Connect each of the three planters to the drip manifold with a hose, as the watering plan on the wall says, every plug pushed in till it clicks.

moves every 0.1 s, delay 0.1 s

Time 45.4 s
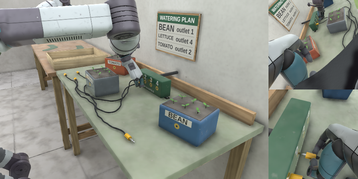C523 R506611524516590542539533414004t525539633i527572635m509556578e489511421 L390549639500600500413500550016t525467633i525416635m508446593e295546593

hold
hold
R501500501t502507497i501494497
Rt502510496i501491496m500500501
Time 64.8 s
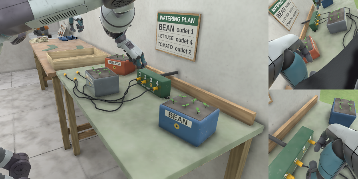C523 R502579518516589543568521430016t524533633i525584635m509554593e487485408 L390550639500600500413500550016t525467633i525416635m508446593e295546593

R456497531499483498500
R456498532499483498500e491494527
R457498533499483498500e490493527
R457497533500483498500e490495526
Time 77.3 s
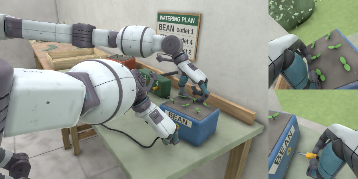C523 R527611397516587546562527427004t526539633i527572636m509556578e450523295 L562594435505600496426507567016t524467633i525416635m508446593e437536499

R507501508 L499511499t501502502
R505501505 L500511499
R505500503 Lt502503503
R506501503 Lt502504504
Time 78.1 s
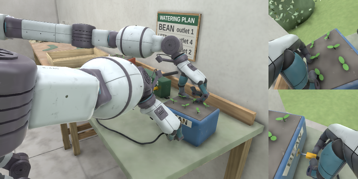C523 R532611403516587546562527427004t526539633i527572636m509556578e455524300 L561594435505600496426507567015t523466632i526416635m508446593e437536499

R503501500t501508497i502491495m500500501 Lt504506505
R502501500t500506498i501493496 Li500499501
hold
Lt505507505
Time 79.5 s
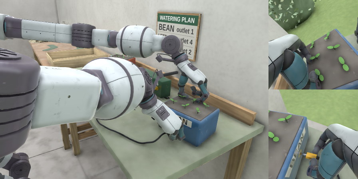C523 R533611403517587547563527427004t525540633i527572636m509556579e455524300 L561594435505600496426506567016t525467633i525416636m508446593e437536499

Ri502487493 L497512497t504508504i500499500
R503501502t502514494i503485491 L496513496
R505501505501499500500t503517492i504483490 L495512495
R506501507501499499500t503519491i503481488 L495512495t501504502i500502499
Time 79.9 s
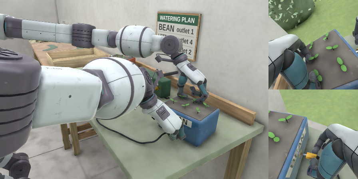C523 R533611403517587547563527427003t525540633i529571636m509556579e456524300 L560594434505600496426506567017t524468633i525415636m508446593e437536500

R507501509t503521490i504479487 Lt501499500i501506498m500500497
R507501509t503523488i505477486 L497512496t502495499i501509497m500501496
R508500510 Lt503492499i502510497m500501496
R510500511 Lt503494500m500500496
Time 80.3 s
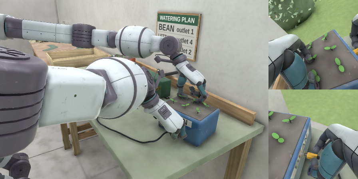C523 R535611405518586548563527428002t524541632i527571635m509556579e457525302 L559594434505600496426506567015t521466631i526417634m508446590e437537501

R510501512t503523488 Li501507499m500500496
R507501510e509496509 Lt504497501i501505499m501500496
R506500508e507496507 Lt503499502i500503500m501500496
Re505499505 Lt503500502i500502500m500500496
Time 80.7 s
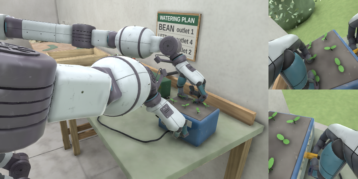C523 R537611407518586548563527427002t523541632i527572635m509556579e459524304 L559595434505600496426507567012t521464630i526417634m509446585e437537501

Lt503501502m500500497
Lt503502502i500501501m500499499
R504501507t503514494i503485493 L500509498t503503502m500499501
R502501505t501502499i501497499 L502508501i500500501m500500504
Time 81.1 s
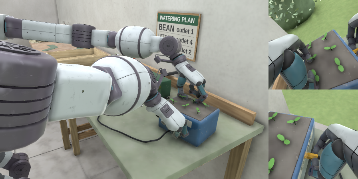C523 R537611407518586548563527427002t522541632i527572635m509556579e459524304 L559595434505600495426507567012t521464630i526417634m509446582e437537501

R500501504t500499500i500499500 L503503504t503503503m500500505
Ri499500500 L503493505i500500501
Rt500499500 L501479505t502502502e500486509
Ri500500499 L496462506e499478517
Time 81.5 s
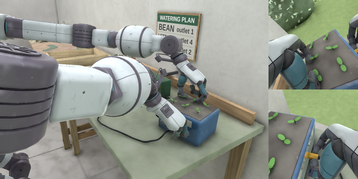C523 R537611408518586548564527428005t522539632i527574636m509556579e459524304 L560593435504600496426506567016t523467633i525415636m509446587e437536501

R498496501t501496500i500503499 L490448506m500500501e497474524
R497486499t502492501i499510499m500499506 L483448508i500500499m500500506e495475529
R498475499t502492501i499512499m500498509 L482451511i500499500e493475530
R499466499t501497501i499508500m500498509 L483451515e491468530
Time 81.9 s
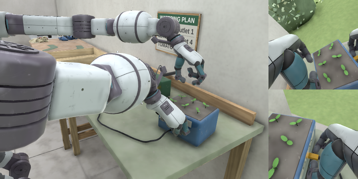C523 R537607408518586548564527428015t523533633i526581635m509555582e459524304 L555573438506600496426507567016t524467633i526417635m509446591e436526511

R497460499t501501500i500502500m500500507 L482453520500499501500e489462531
R494452500500499500500i500498500m500501505 L479456525e487467533
R487453506499497500500 L474464531500499501500e482483539
R477463520499494500500 L470478539499498502500e477494546
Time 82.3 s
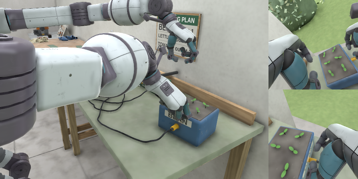C523 R535588408517586548565527429017t524532633i526585635m509554592e456520300 L547553447506600497425507566016t524467633i526416635m509445593e431512525

R468477532498491500500 L468491545e474498549
R464488540498490499500 L467499547500499502500e470500549
R463494542499489499500 L466501546500499501500e467501548
R462496543499489499500m500500501 L465500545500499501500
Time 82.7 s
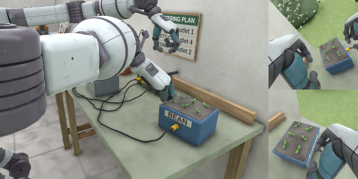C523 R521579422513587548574524437017t524532633i526584635m509555592e458518302 L533549465506600497423506564016t524467633i526416635m509445593e420510546

R462497543498489499500 L464501545500498502500
R464497545499489499500 L465500546e464502539
R466497546499489499500 L466502547500499502500e462500537
R467497547499489499500 L466502546500499502500
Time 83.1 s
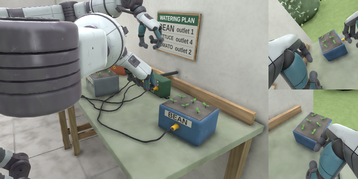C523 R505577440507587548583521449016t524533633i526584635m509555593e467517312 L517549485505600497422506562016t524467633i526416635m509445593e404511564

R468497547499489499500e526496539 L465501546500499502500
R469498547499489499500e526494543 L465500546500499502500
R469498548499489498500e526494545 L465500546500498501500
R469499548499489498500e524497549 L465504546
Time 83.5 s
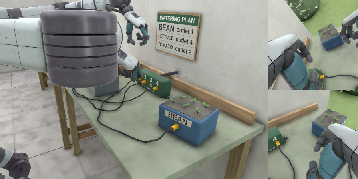C523 R490576461501588547591518463016t524533633i526584635m509555593e478515329 L502549504504600497421505561016t524467633i526416635m509445593e386512579

R470495549500489498500e521495550 L466499546501499501500
R469497548500489499500e518495553 L465500545501499502500
R469498547499489499500e516497554 L465501545500498502500
R470498548500489498500e513497555 L465501545
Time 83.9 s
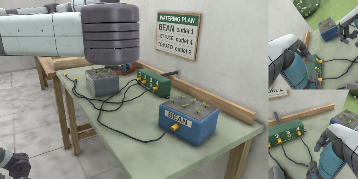C523 R477575481496589546596515478016t524533633i526584635m509555593e488513352 L487549523504600498419504559016t524467633i526416635m509445593e367514589

R469498548500490498500e511497556 L466501546500499501500
R469498548500490498500e509498554 L466501545500499502500
R470497548500489498500e505497554 L466499545500498502500
R469497547500489498500e502496554 L465499544
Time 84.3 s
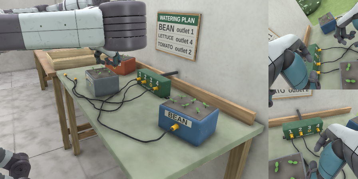C523 R463574502492589544599512494016t524533633i526584635m509555593e493512376 L472549543503600498418503557016t524467633i526416635m509445593e348516596

R468498547500489498500e500498553 L465500544501499501500
R467501546501489498500e498500550 L465501545501499501500
R466503545501489498500 L466500545500498501500
R464507543501489498500 L466500544500498501500e462500501
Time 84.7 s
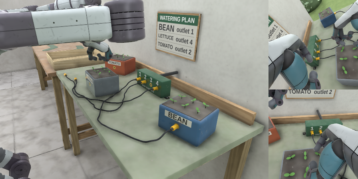C523 R449574522488590542599509510016t524533633i526584635m509555593e493511400 L457549563503600499417503556016t524467633i526416635m509445593e329517599

R462510540501489498500 L465500544e463500500
R461514537501489498500 L465500544500499501500e465500499
R459519534501489498500 L465502544500498502500e467502498
R459518534501490498500 L466498545501498501500e470499497
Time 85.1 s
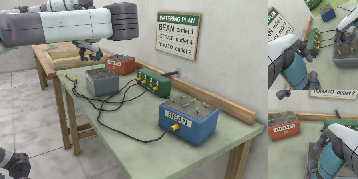C523 R432579540484590540596506527016t524533633i526584635m509555593e489513421 L441549582502600499416502554016t524467633i526416635m509445593e312518599

R458521532501490499500 L466501544e473500497
R458522532501491499500 L466501544501499501500e474500496
R458521531501492498500 L465500544
R458519532502493498500 L465498545500499501500
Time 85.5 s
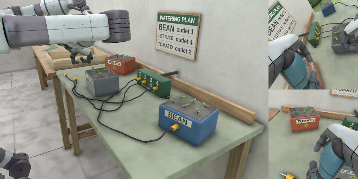C523 R413587554481591538592503540016t524533633i526584635m509555593e482519441 L426549601501600500415501552016t524467633i526416635m509445593e300518597

R457524531501493499500 L465502544500498501500
R458522532501494500500e474525537 L466500545
R459521531501495500500e473548530 L466500545
R461521529501496499500e471567523 L466500544
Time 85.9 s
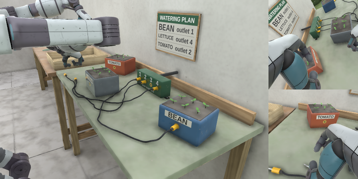C523 R395597568478591536587501549016t524533633i526584635m509555593e470526459 L411549621501600499414501551016t524467633i526416635m509445593e291518595

R466519525501497499500e470566517 L466500543501499501500
R474514519501498500500e475552510 L468500541
R484509512501498500500e483535504 L472500536
R493505505e492517501 L479500527
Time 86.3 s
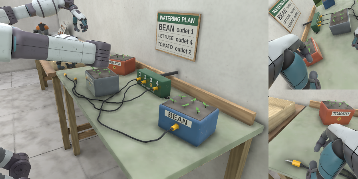C523 R381603578477591535585500553016t524533633i526584635m509555593e458551467 L397549639501600500414501550016t524467633i526416635m509445593e287518594

L487500517
L495500507
L499500501500499501500
L501500500500499501500
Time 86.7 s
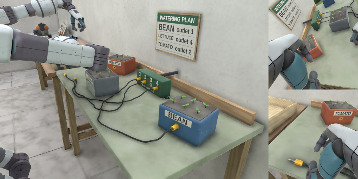C523 R380604578477591536584500554016t524533633i526584635m509555593e456555468 L392549645501600500413501550016t524467633i526416635m509445593e287518594

hold
L500500500
hold
R499499500 L499499500
hold
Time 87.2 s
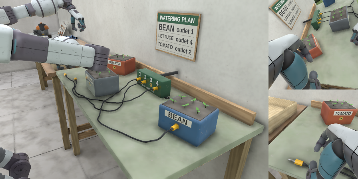C523 R380604578477591536584500554016t524533633i526584635m509555593e456555468 L391549645500600500413500549016t524467633i526416635m509445593e287518594

hold
hold
R497507505e493515500
R493515510e486528500
R490523514e482526504
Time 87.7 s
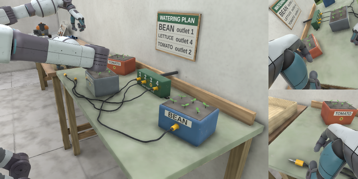C523 R379604579477590536584500554016t524533633i526584635m509555593e455558468 L391549645500600500413500549016t524467633i526416635m509445593e287518594

R488527517501499500500e482519507
R490527514e482524503
R493525509e483530497
R497520505e488522496
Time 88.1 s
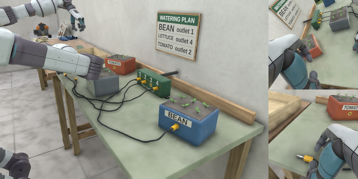C523 R375615585477591535584500555016t524533633i526584635m509555593e447568470 L391549646500600500413500549016t524467633i526416635m509445593e287518594

R499516502e494512498
R499508501e498505499
Re499502499
R500504500i500500501
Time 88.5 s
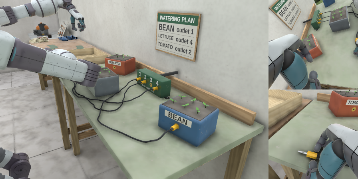C523 R374621587476590536584500555016t525533632i526584634m509555593e444574469 L391549645500600500413500549016t524467633i526416635m509445593e287518594

hold
Rt499501501i500499501
Rt499504501i500496501
hold
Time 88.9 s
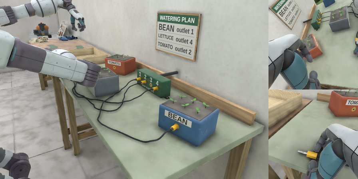C523 R374621587476590536584500555016t525533632i526583635m509555593e444574468 L391549645500600500413500549016t524467633i526416635m509445593e287518594

Ri501495500
Ri501495500
Rt499502500i500495500
Rt499502500i500495500
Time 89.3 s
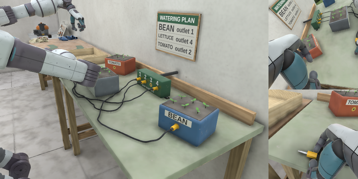C523 R373621587476590536584500555010t525536633i527578635m509555593e444574468 L391549645500600500413500549016t524467633i526416635m509445593e287518594

Rt499503500i500495500
Rt499503501i500495500
Rt499501500i500499499
Rt500506498i501495497m500499497
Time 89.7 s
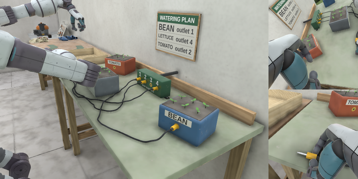C523 R374621587476590536584500555006t525538633i527573635m509555593e444574468 L391549645500600500413500549016t524467633i526416635m509445593e287518594

Rt501511496i502490494m500499496
Rt501512495i502489494m500499496
Rt500513496i502488495m500500496
Rm500500496
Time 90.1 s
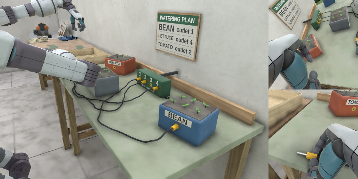C523 R373621587476590536584500555003t525539631i527571634m509554589e444574468 L391549645500600500413500549016t524467633i526416635m509445593e287518594

Rm500500496
R501503501m500500496
R501498501
R501491500i502488494m500500496
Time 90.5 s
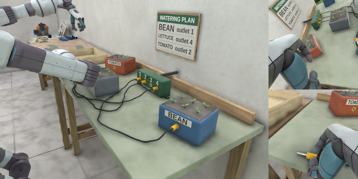C523 R373621587476590536584500555003t525539632i527571635m509554584e443574469 L391549645500600500413500549016t524467633i526416635m509445593e287518594

R501483500t502511496i502490495m500500496
R500478500t502507498i501493497
R499479500t502505498i501495497m500501498
R500485500m500502499
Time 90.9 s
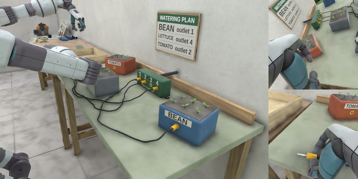C523 R374615587477590536584500554003t524539633i527571635m509554580e445571470 L391549646500600500413500549016t524467633i526416635m509445593e287518594

R500493500i501495497
hold
hold
hold
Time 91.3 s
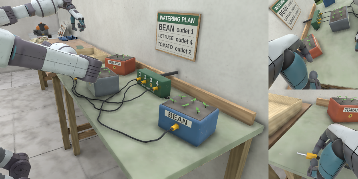C523 R374611587477590536584500554004t524539633i527572635m509556579e445569470 L391549646500600500413500549016t524467633i526416635m509445593e287518594

R503496495500504500500 L505501491500501500500
R507493490499508501500e500505497 L512504481500503500500
R511490484499512502500t501506498 L519506469500505500500
R515488479499516502500t501508497i501493497e505496498 L525507461500506499500
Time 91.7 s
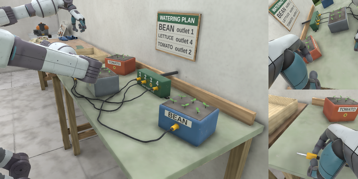C523 R376609584478590537588501548004t524539633i527572635m509556579e445570470 L395550640500600500415500552016t524467633i526416635m509445593e286518594

R516486476499518502500t502509497i502491496e510480503 L528507456499506499500
R516486476499519503500t502511496i502490495e512473505 L528508455499506499500
R516486476498519503500t502512495i502489494e510477504 L529509455499506499500e508500502
R516486476498519503500t502513495i502488494e509477504 L529509455499507499500e511500503
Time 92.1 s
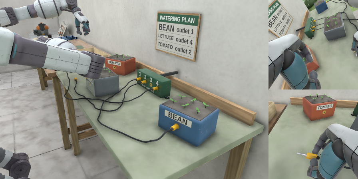C523 R383603574485589543597506523004t524539633i527571635m509556579e449564469 L407554621501600500420501559016t524467633i526416635m509445593e288519595

R516487475498519502500e509472504 L529508454499507499500e513501504
R516489474498519502500e510470504 L529508454498506499500e515503504
R515491473498519503500e510472502 L529508454498506498500e518503504
R515494471499520503500e510477499 L528509455499507499500e520504504
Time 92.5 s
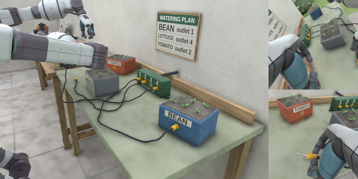C523 R390598563493589545599510495003t524540633i527571635m509556579e454554470 L419557601502600498426502567016t524467633i526416635m509445593e294520596

R515496469499520503500e510480497 L529508455499507499500e523503504
R514499467499519503500e511475497 L529509454499506499500e524504504
R513501466500519502500e511470497 L529509454499506499500e526504504
R513502465500519502500e511471496 L528509455499506499500e528504503
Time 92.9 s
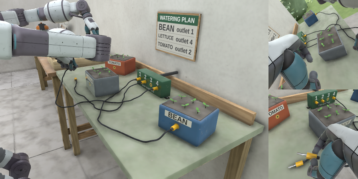C523 R396596550502588547593515467003t524540633i527571635m509556579e459544469 L432561581502600497433504574016t524467633i526416635m509445593e304521598

R513504465500519503500e511478493 L528509455499506499500e530505502
R513505464500519503500e511484491 L529508455499505499500e532505501
R513505464500520503500e511488490 L529508454499505499500e533505500
R514506463500520503500e512492488 L529509454499505499500e535505499
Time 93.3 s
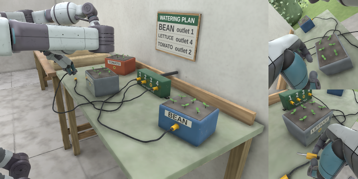C523 R402598534512587547580520443003t524540633i527571635m509556579e464535466 L444565561503600496439505579016t524467633i526416635m509445593e318523599

R513506464500519503500e513496485 L529508455499504499500e536505498
R513506464500519503500e513498483 L528509456499504499500e537505497
R513505464500519503500e513489484 L525517460499504499500e533508496
R514507465500519503500e513478485 L521527467499503499500e528512495
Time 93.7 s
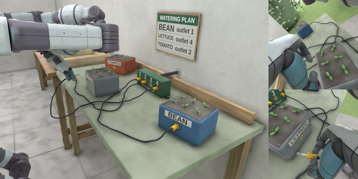C523 R408600519521587544560524424003t524540633i527571635m509556579e469533459 L457569542503600495445506583016t524467633i526416635m509445593e334525598

R516514471500517503500e511473487 L512537480499502499500e515516496
R517521479500514502500e508474490 L504543493e504518498
R515522490500509501500e503477496 L500540500500500499500e497517500
R511518499499504501500e499480502 L499530501e498513499
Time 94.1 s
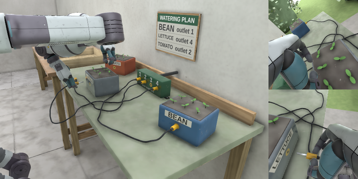C523 R415607507529587540540527413003t524540633i527571635m509556579e474523454 L461585534503600494447507584016t524467633i526416635m509445593e342531596

R506510502e499488502 L499522501e499509499
Re500495500 L500516500e498506500
Rt503511495i502490495 L500509500t500501501
Rt503507497i501494497
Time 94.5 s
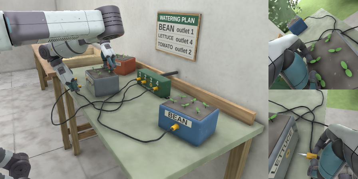C523 R418611508529587539538527412003t524540633i527571635m509556579e473517455 L461594535504600494447507584016t524467632i526416635m509445593e342535596

Rt502505498i500496498
hold
Ri501495498
R501500500
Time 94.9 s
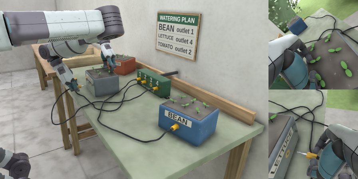C523 R418611508529587539539527412004t525539633i527572635m509556579e473517455 L461594535504600494447507584016t524467633i526416635m509445593e342535596

hold
Lt499502501
hold
R501500502 L499503500
R504501507 L499506500
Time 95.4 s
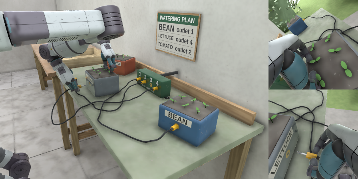C523 R418611508529588539539527412004t525539633i527572636m509556579e474517454 L461594535504600494447507584016t524467633i526416635m509445593e342535596

R506501510 L498508500t500503502
R507501510 L498510499
R506500507 L498511499
R504500504 Lt502503504
